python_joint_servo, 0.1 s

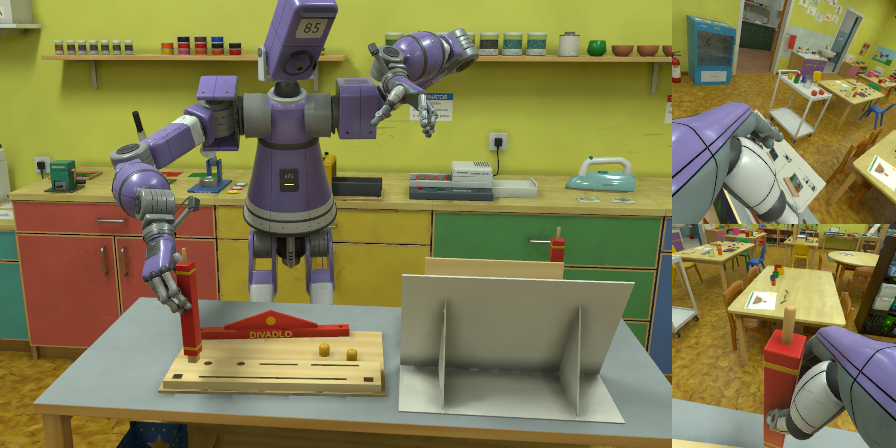R joints 88 40 -73 67 -116 40 -123, 692 -198 197, 13 47 -87, 96 -28 -1, 22, tips 16 28 124, 24 65 125, 7 65 126, -10 41 57. L joints 15 121 28 135 67 -64 146, 477 245 513, 64 -40 -65, -53 -85 0, 96, tips 15 12 123, 21 -106 124, 4 -106 125, -13 -107 122. Torso joints 474. Base. Camera 1971 17 704, -96 6 -27, 6 100 0
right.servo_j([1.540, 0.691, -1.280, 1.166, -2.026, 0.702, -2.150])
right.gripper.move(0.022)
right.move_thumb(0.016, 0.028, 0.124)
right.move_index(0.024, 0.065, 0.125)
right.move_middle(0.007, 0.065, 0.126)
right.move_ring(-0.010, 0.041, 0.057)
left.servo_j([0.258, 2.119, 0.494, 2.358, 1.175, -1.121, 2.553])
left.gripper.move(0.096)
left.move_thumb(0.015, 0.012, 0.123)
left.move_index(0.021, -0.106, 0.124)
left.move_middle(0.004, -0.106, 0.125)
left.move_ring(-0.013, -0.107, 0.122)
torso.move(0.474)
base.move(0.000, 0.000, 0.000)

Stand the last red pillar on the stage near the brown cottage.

right.servo_j([1.553, 0.669, -1.285, 1.176, -2.110, 0.734, -2.030])
right.gripper.move(0.007)
right.move_thumb(0.018, 0.057, 0.114)
right.move_index(0.022, 0.053, 0.121)
right.move_middle(0.006, 0.049, 0.119)
left.servo_j([0.258, 2.120, 0.495, 2.359, 1.176, -1.122, 2.554])
